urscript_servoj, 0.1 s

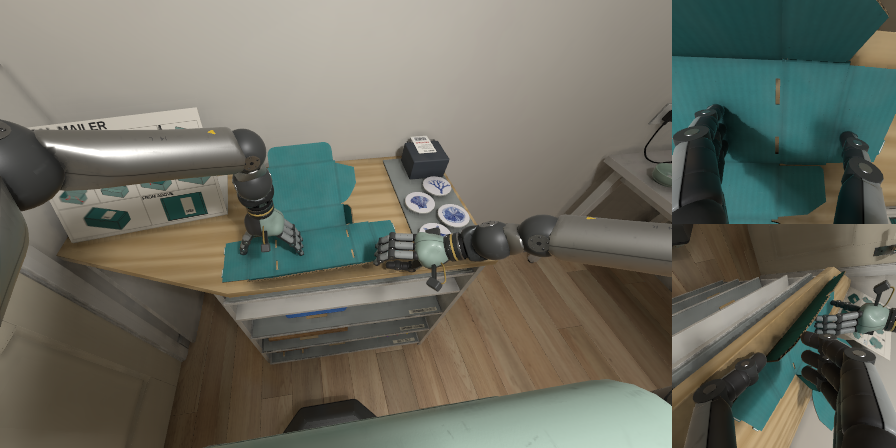R joints 86 77 -120 119 -14 14 53, 464 -184 51, 29 77 -57, 12 56 82, 40, tips 0 -30 145, 23 28 147, 0 28 146, -23 28 147. L joints 97 18 -114 86 -69 7 68, 563 100 18, 1 1 -100, 0 100 1, 126, tips 0 76 145, 23 -75 147, 0 -74 147, -23 -75 147. Torso joints 727. Base. Head -8 50. Camera 130 -12 609, 64 -9 -77, -14 -99 0
servoj([1.5095, 1.3406, -2.1030, 2.0800, -0.2357, 0.2512, 0.9188]) # right
rq_move(175) # right
set_thumb([0.000, -0.030, 0.145]) # right
set_index([0.023, 0.028, 0.147]) # right
set_middle([0.000, 0.028, 0.146]) # right
set_ring([-0.023, 0.028, 0.147]) # right
servoj([1.6855, 0.3168, -1.9932, 1.4950, -1.2018, 0.1249, 1.1788]) # left
rq_move(0) # left
set_thumb([0.000, 0.076, 0.145]) # left
set_index([0.023, -0.075, 0.147]) # left
set_middle([0.000, -0.074, 0.147]) # left
set_ring([-0.023, -0.075, 0.147]) # left
set_torso([0.727])
set_base([0.000, 0.000, 0.0000])
set_head([-0.1412, 0.8715])

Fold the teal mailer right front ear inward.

servoj([1.5005, 1.2789, -2.0774, 2.0879, -0.2319, 0.2079, 0.9574]) # right
set_index([0.023, 0.027, 0.147]) # right
set_middle([0.000, 0.028, 0.147]) # right
set_ring([-0.023, 0.027, 0.147]) # right
servoj([1.6799, 0.2852, -2.0100, 1.4792, -1.2189, 0.1170, 1.1817]) # left
set_thumb([0.000, 0.075, 0.145]) # left
set_index([0.023, -0.068, 0.149]) # left
set_middle([0.000, -0.071, 0.148]) # left
set_ring([-0.023, -0.074, 0.147]) # left
set_base([0.000, 0.000, 0.0003])
set_head([-0.1397, 0.8713])
